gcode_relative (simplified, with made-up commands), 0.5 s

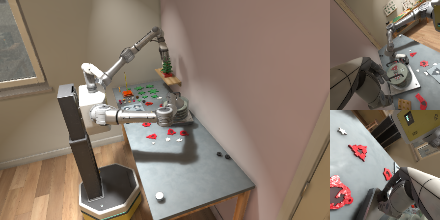R 564 -40 860, 13 35 -93, -94 35 0, 12, tips 15 31 133, 17 72 135, 7 47 71, -11 45 62. L 687 306 1258, 1 0 -100, -4 100 0, 38, tips 14 -24 134, 25 -78 136, 7 -78 136, -11 -78 131. Base. Camera 103 -1409 1845, 27 81 -52, 94 -34 -3

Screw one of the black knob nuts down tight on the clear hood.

T1 G91 G1 X0.3 Y-0.5 Z0.3 A0.0 B0.0 C0.0 S21.7
T1 M100 (thumb) -1.9 -16.6 2.1
T1 M100 (index) -0.5 16.2 2.2
T1 M100 (middle) -0.5 0.0 2.5
T1 M100 (ring) 0.0 -1.0 1.9
T2 G91 G1 X-0.1 Y0.4 Z0.0 A0.0 B0.0 C0.0 S38.0
